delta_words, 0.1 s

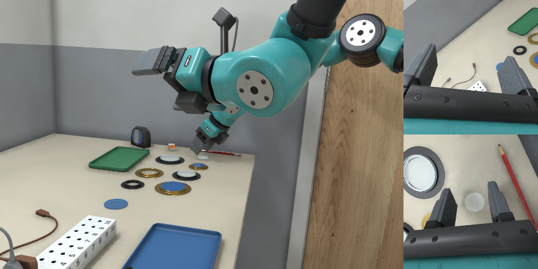R 14 295 1104, -48 82 30, 54 1 84, 49. L -58 55 586, -77 13 62, 57 58 59, 94. Camera 333, 1 23 97, 100 -6 0

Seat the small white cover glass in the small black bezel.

R down 4 L right 0
